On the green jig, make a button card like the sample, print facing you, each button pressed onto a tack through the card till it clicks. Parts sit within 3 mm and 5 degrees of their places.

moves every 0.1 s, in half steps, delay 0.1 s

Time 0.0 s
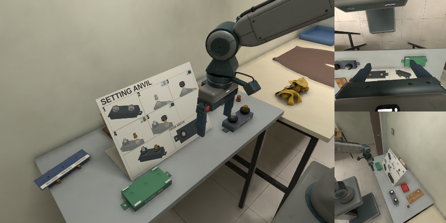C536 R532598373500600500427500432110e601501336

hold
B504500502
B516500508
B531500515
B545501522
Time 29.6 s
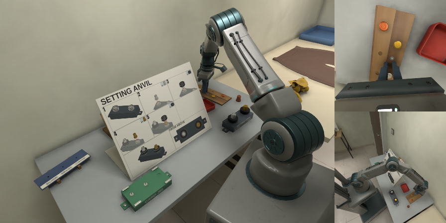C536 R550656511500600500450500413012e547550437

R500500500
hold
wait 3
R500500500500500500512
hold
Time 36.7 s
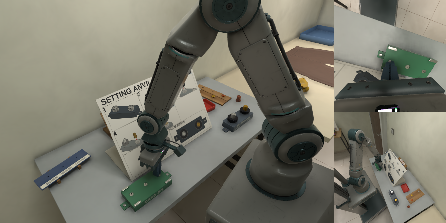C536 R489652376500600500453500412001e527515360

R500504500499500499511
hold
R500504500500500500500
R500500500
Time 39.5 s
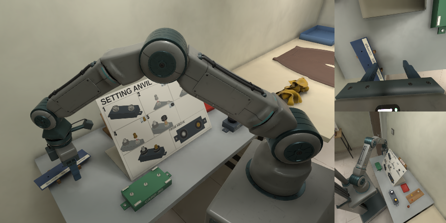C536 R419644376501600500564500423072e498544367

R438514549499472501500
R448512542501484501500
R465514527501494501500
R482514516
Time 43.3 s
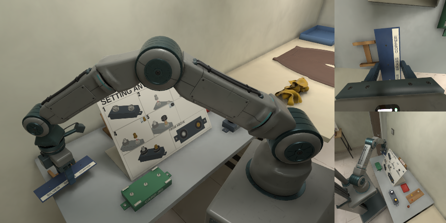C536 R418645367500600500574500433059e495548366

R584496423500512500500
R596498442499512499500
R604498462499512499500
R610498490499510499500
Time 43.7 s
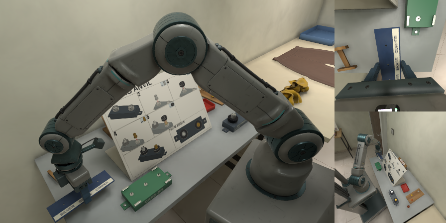C536 R436645353500600500568500427059e505534357

R613498513501508499500
R611498533
R605500541
R597502544
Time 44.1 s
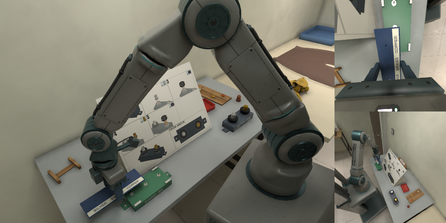C536 R460645356499600500565501424059e517522357

R588506542
R572510532
R557514525
R533516515
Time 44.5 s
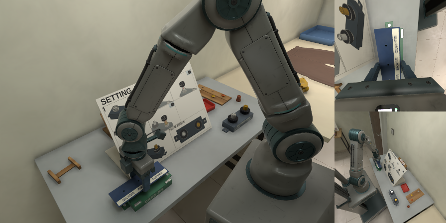C536 R477646364500600500565500424059e527515362

R514516508
hold
R501504501
hold
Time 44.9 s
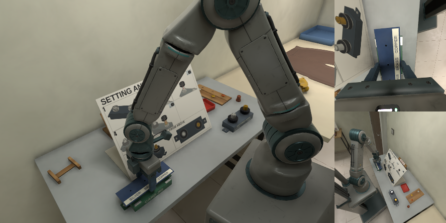C536 R480649365500600500565500424059e527515363

hold
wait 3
R500506500
R500512500500502500500
R500514500
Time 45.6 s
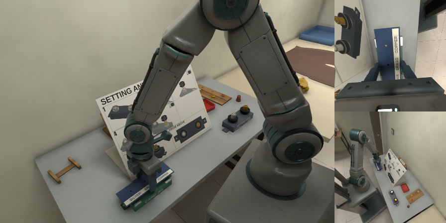C536 R480650365500600500565500424059e526516363

R501512501
R501512501
R500510500
R500506500
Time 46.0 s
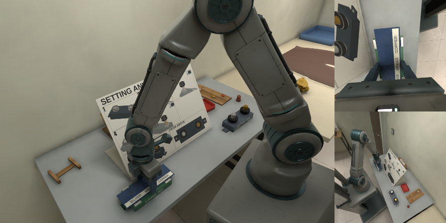C536 R480653365500600500564500423059e524517363

hold
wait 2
R500502500500500500513
hold
hold
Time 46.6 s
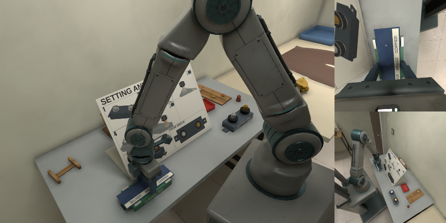C536 R480653365500600500564500423071e523517363

hold
R500498500
R500488500
R501476501
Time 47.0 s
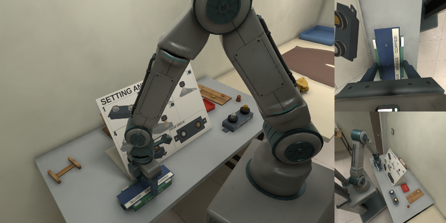C536 R480652365500600500564500423072e523517363

R504462501
R513450510500500500460
R527436524500500500460
R548432539500502500461
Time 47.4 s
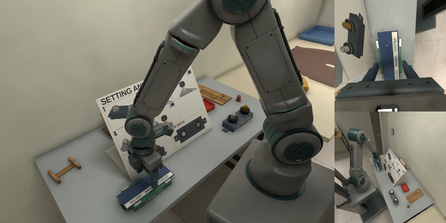C536 R482644367500600500564500423051e530513363

R567442554
R580458564500506500500
R583470570500512500500
R586480570500516500500
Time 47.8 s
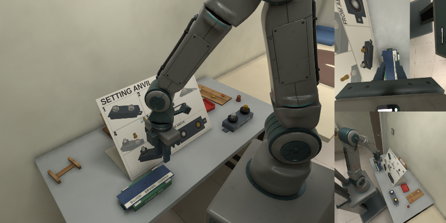C536 R496632378499600500561500421028e548506365

R587486571500518497500
R587492571500520497500
R587496574501520499500
R584498577500520500500
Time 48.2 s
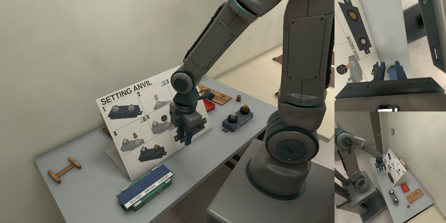C536 R515630393500600500550500413028e561502366

R581498580500520500500
R577498584501520499500
R570498588501520499500
R563500596501520499500
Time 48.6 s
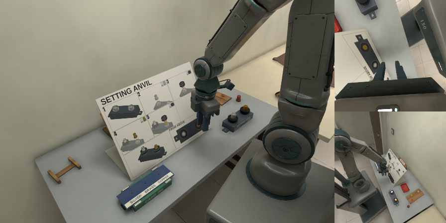C536 R532629410499600499537500407028e567502367

R556500600501520499500
R549498604501520499500
R541498607501520499500e465516553
R532500610501518499500
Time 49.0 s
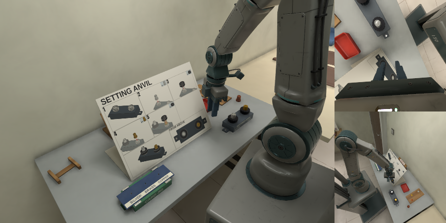C536 R543629431499600499523499403028e564503375

R525500611501518499500
R518498613501520499500
R510498613500520500500
R500500612500520500500
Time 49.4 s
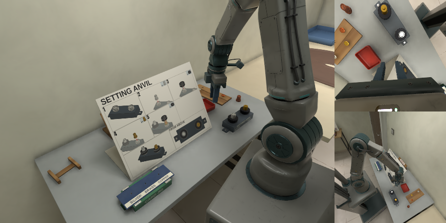C536 R548629454500600499509499400028e557508389

R494500612503520500500
R488500612503518500500
R487502610500514500500
R488508612500510500500
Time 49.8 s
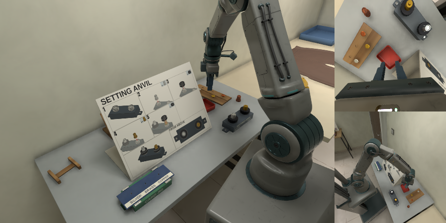C536 R547628478500600500495500400028e551517405

R486514612e478566574
R486522609e482574575
R487532608e489582576
R490544596
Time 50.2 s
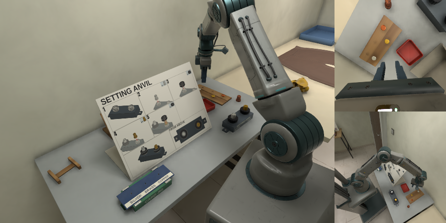C536 R544632501500600499492499400028e546531421

R492554579
R493560555
R496558533
R497548517
